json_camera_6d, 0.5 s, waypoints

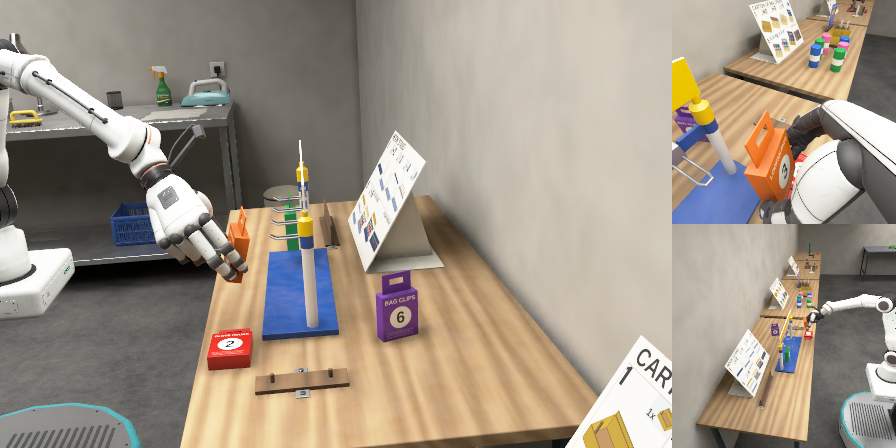R -201 65 1291, 53 72 44, 25 37 -90, 71, tips 21 19 176, 34 111 178, 9 112 178, -15 60 80, -31 59 72. Base. Camera 616, -5 -95 -31
{"arm": {"position": [-0.201, 0.065, 1.291], "rotation": [0.808, -0.589, -0.013, 0.252, 0.366, -0.896], "gripper": 0.071, "thumb": [0.021, 0.019, 0.176], "index": [0.034, 0.111, 0.178], "middle": [0.009, 0.112, 0.178], "ring": [-0.015, 0.060, 0.080], "little": [-0.031, 0.059, 0.072]}, "base": [0.000, 0.000, 0.000]}

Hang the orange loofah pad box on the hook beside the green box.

{"arm": {"position": [-0.202, 0.037, 1.495], "rotation": [0.832, -0.547, -0.095, 0.098, 0.313, -0.945], "gripper": 0.056, "thumb": [0.021, 0.030, 0.176], "index": [0.034, 0.106, 0.177], "middle": [0.009, 0.106, 0.177], "ring": [-0.015, 0.061, 0.079], "little": [-0.030, 0.059, 0.073]}, "base": [0.000, 0.000, 0.000]}
